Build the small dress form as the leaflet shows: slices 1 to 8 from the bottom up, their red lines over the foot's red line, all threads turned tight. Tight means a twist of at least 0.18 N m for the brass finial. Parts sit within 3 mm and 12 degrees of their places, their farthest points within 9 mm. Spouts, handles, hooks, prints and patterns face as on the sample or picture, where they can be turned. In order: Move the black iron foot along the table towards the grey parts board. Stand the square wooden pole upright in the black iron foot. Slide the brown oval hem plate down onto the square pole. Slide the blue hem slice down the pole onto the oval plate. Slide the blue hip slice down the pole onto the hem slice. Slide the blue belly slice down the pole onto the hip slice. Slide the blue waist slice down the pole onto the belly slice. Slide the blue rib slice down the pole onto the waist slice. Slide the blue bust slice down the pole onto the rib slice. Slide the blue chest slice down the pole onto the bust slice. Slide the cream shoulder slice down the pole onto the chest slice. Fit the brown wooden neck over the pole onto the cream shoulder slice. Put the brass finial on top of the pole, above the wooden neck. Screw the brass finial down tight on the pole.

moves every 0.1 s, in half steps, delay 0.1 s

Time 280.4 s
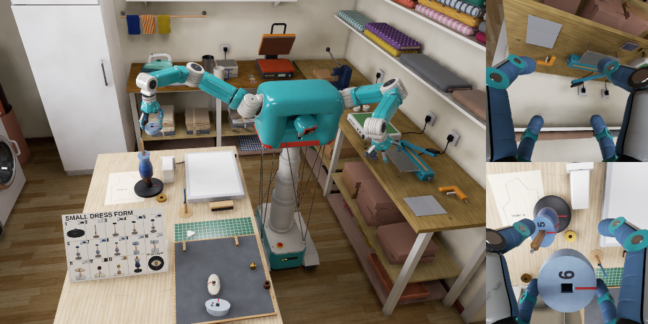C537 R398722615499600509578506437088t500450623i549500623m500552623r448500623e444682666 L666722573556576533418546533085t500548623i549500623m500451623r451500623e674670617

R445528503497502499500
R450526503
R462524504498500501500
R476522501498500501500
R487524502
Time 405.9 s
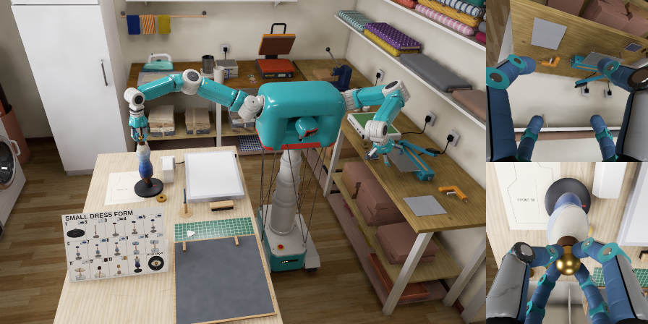C537 R387737607499600501579501439017t500486622i516500622m500517623r485500622e442684653 L666722567556576533418546534085t500548623i549500623m500451623r451500623e674670612

R498502501500544500500
R496500502500546500500i460501462r541501461
R496502502500544500500i460501462m500457459r541501461
R498502501500544500500i460501462r541501461
R498500501501542502500i460501462r541501461
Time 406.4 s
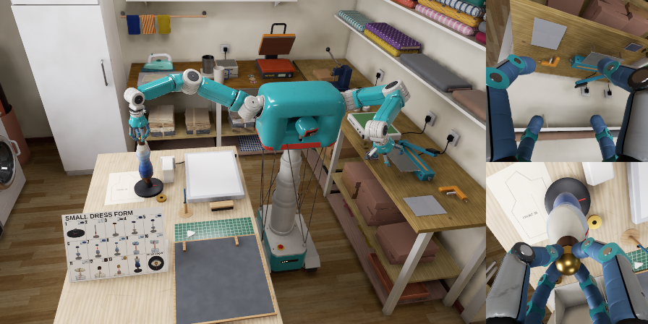C537 R387737607500600501550501414017t500486622i516500622m500517623r485500622e443684653 L666722567556576533418546534085t500548623i549500623m500451623r451500623e674670612

R498502501500534500500i460501462r541501461
R496502502500524500500i460502462r541502461
R496502502500518500500i460502462r541502461
R498498501500498500500i460502462r541502461
Ri460502462r541502461
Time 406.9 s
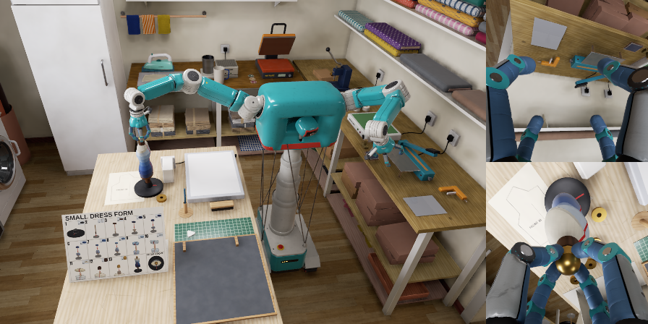C537 R387737607500600501536501407017t500486622i516500622m500517623r485500622e443684653 L666722567556576533418546534085t500548623i549500623m500451623r451500623e674670612

Ri460502462r541502461
Ri460502462r541502461
R498500501500502500500i460502462r541502461
Ri460502462r541502461
R498500501500512500500i460502462r541502461
R498502501500526500500i460502462r541502461
R498502501500534500500i460502462r541502461
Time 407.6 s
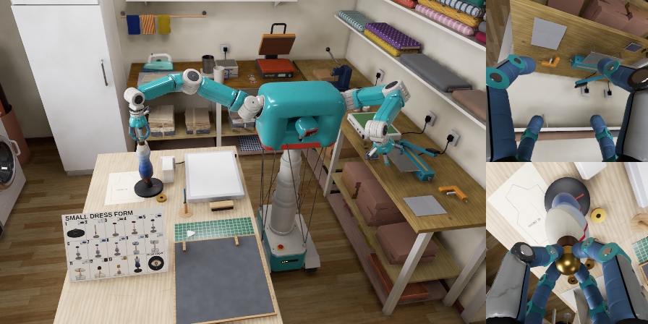C537 R387737607500600501533501405017t500486622i516500622m500517623r485500622e443684652 L666722567556576533418546534085t500548623i549500623m500451623r451500623e674670612

R498500501500534500500i460502462r541502461
R498502501500528500500i460502462r541502461
R498502501500520500500i460502462r541502462
R498502501500516500500i460502462r541502462
R498500501500514500500i460502461m500457458r541502461
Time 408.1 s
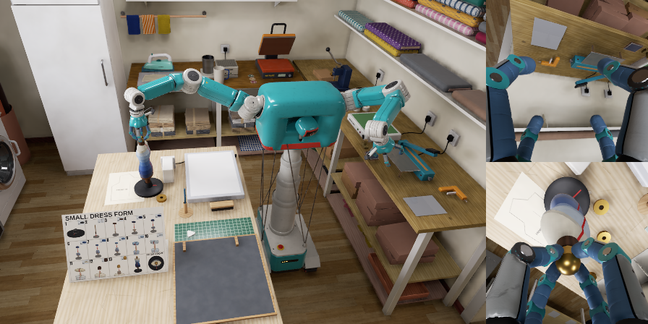C537 R387737607500600500511500401017t500486622i516500622m500517623r485500622e443683653 L666722567556576533418546534085t500548623i549500623m500451623r451500623e674670612

R498498501500500500500i460502462r541502462
Rt500528478i460502462r540502462
Ri460502462r540502462
Ri460502462r540502462
Ri460502462r540502462
Ri460502462r540502462
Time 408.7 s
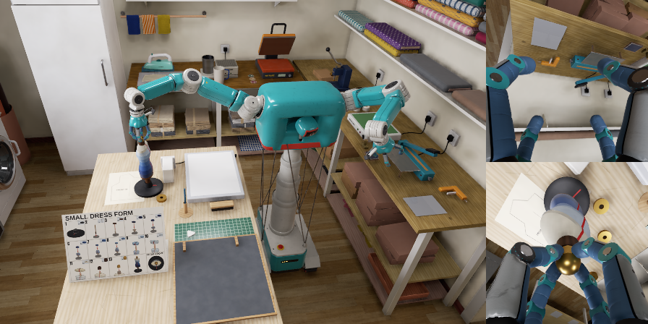C537 R387737607500600500511500401017t500486622i516500622m500517623r485500622e443683653 L666722567556576533418546534085t500548623i549500623m500451623r451500623e674670612

R498500501500494500500i460502462r540502462
R498500501500480500500t500527479i461501464m500458460r539501464
R496500502500480500500t500514491i477502486m500475485r523502486
Rt500499500i499500500m500499500r501500500
R500500500500498500500t500499500i501500500m500501500r499500500
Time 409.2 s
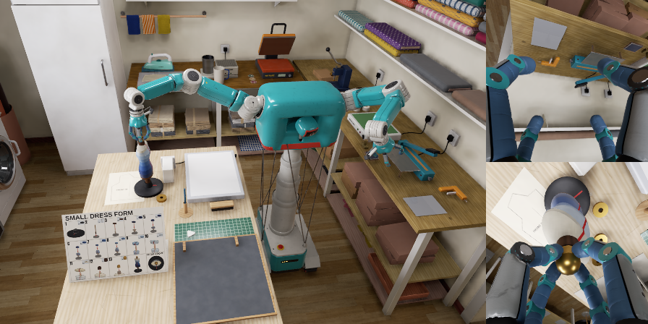C537 R386737607500600500522500402019t500485622i517500622m500517623r484500623e443684652 L666722567556576533418546534085t500548623i549500623m500451623r451500623e674670612

R500500500t500498500i502500500m500502500r498500500
Rt500497499i502500499m500503499r497500499
Rt500491500i508500500m500508500r490500500
Rt500488501i512500500m500510500r488500500
R501498502t500491501i510500501m500508500r491500501
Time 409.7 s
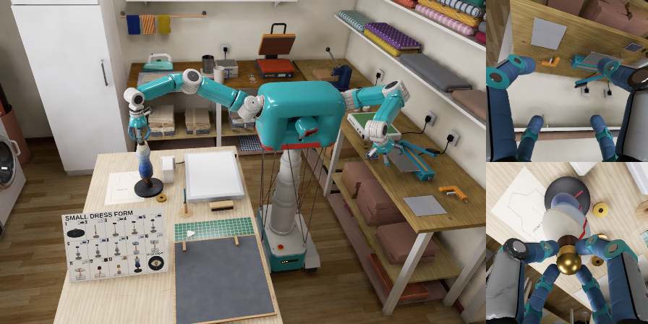C537 R386737607500600500522500403036t500476622i525500622m500525623r476500623e443684652 L666722567556576533418546534085t500548623i549500623m500451623r451500623e674670612

Ri505500501
hold
Rr499500500
Ri499500500
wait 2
R499488503
R499474503502500499500
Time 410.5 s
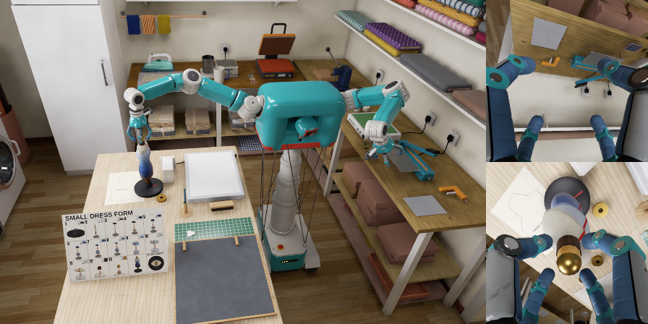C537 R386737607500600500522500403045t500471623i529500623m500529623r471500623e443683653 L666722567556576533418546534085t500548623i549500623m500451623r451500623e674670612

R500454500507500496500
R499442498513500494500
R498450496513500491500
R499468498512500492500
R496480502510500493500
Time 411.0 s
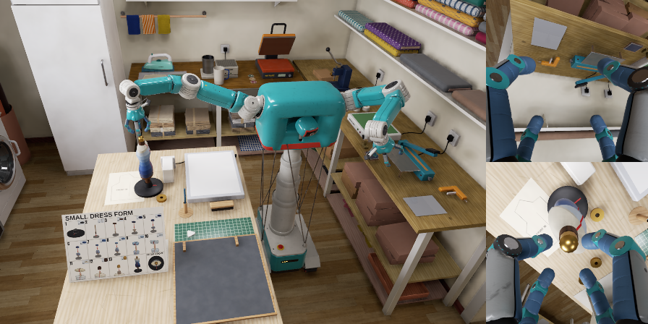C537 R386725607505599509522508403045t500471623i529500623m500529623r471500623e442687642 L666722567556576533418546534085t500548623i549500623m500451623r451500623e674670612

R497480504511500495500
R502482499509500496500
R504488498
hold
hold
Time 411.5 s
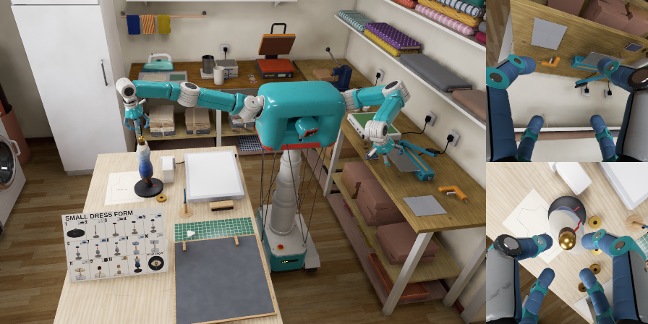C537 R387722607509598515523513403045t500471623i529500623m500529623r471500623e442691633 L666722567556576533418546534085t500548623i549500623m500451623r451500623e674670612

hold
R500498500
hold
hold
hold
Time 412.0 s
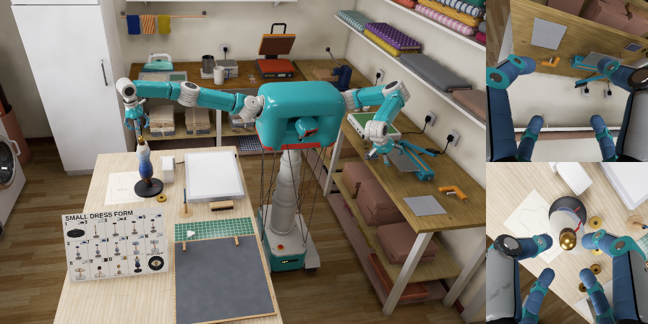C537 R387722607509598515522513403045t500471623i529500623m500529623r471500623e442691633 L666722567556576533418546534085t500548623i549500623m500451623r451500623e674670612

hold
hold
hold
hold
hold
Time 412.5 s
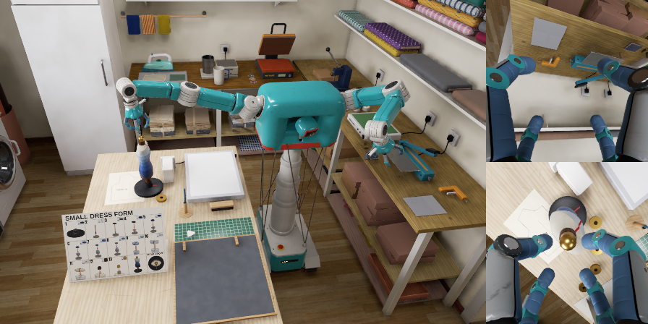C537 R387722607509598515522513403045t500471623i529500623m500529623r471500623e442691633 L666722567556576533418546534085t500548623i549500623m500451623r451500623e674670612

hold
hold
hold
hold
hold
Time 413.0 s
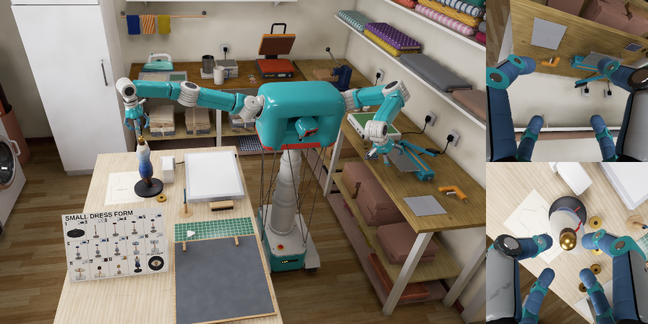C537 R387722607509598515522513403045t500471623i529500623m500529623r471500623e442691633 L666722567556576533418546534085t500548623i549500623m500451623r451500623e674670612

done
